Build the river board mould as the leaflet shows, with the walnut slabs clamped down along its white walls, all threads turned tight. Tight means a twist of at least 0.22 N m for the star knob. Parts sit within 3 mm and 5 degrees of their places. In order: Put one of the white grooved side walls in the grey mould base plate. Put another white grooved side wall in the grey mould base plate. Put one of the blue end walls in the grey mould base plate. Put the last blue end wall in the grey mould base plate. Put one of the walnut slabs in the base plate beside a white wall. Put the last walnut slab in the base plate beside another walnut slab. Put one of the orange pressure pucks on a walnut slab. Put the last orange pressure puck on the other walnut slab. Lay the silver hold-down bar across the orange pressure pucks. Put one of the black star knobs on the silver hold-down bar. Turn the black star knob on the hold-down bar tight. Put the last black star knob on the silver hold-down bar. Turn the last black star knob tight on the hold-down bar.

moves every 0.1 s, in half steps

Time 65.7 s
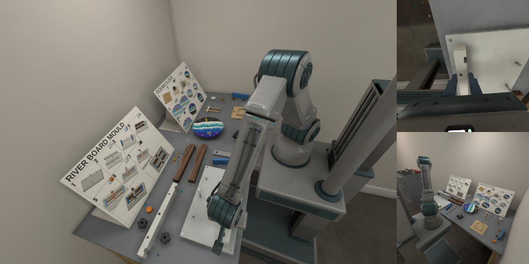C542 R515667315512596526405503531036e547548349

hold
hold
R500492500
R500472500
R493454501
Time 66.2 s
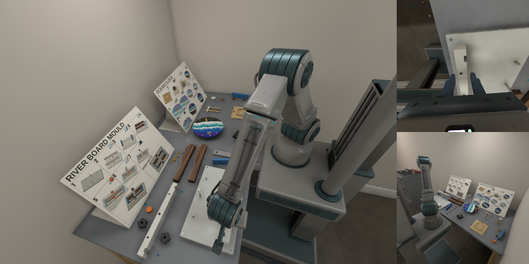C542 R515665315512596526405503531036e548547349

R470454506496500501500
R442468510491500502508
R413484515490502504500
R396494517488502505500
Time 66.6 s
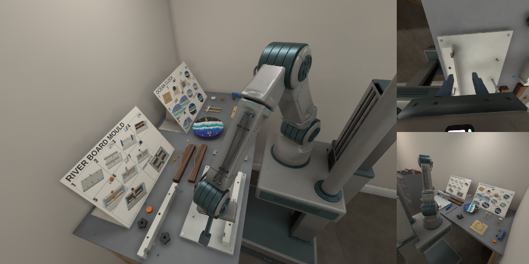C542 R505658316511597522405503532044e547546353

R390500516488500508500
R392500518488500508500
R392498518487500506500
R389498518487502506500
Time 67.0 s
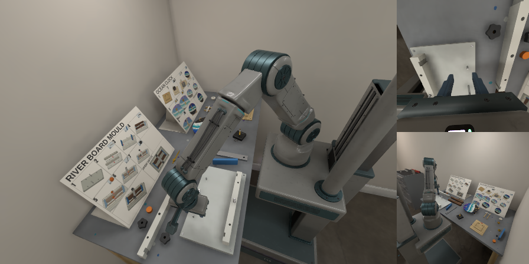C542 R482657320506599513405502532044e538551356

R389498518487502506500
R393498516487500506500e448536523
R397498515488500508500e449538525
R409502516488502508500
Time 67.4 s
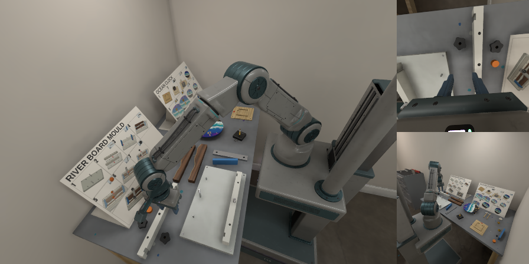C542 R460657323502600504405501532044e527559360

R436512510491502505500
R464518505
R484514501
hold
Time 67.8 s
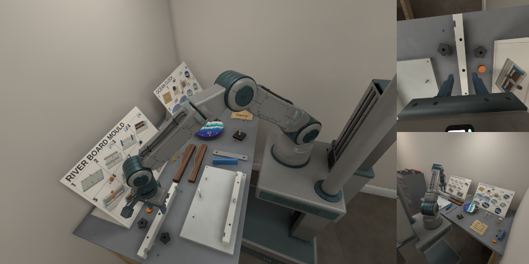C542 R450660324501600501406500533044e521564361

R500500500499500501500
hold
hold
R500520500
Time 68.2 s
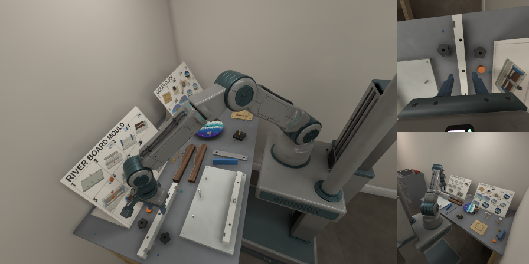C542 R450660324500600500406500533044e522564362

R503540500
R503552500501500499500
R500546500
R500540500
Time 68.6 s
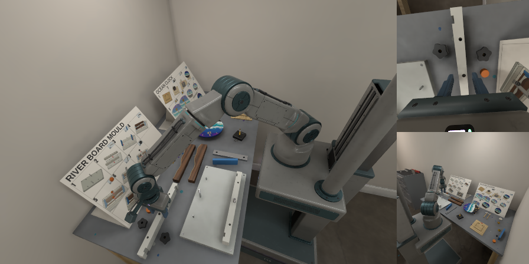C542 R451669324501600501406500533044e519568360

R500532500
R501516501
R500506500
hold
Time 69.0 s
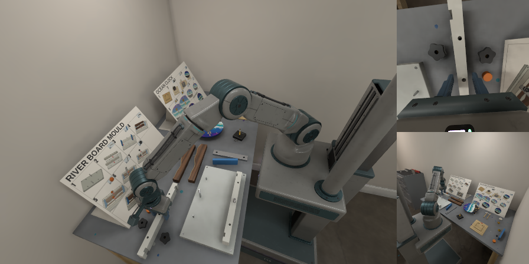C542 R451673324500600501406500533044e518570360

R500500500500500500460
R500498500500500500460
R501498501500500500474
hold
R500498500
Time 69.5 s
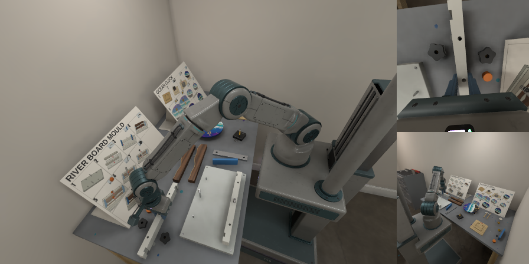C542 R451673324500600501406500533021e518570360

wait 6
R501496501
hold
hold
hold
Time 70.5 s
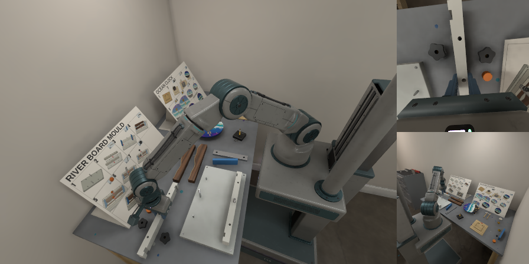C542 R451673324500600501406500533021e518569360

R500478500
R503458500
R508444503
R521446508
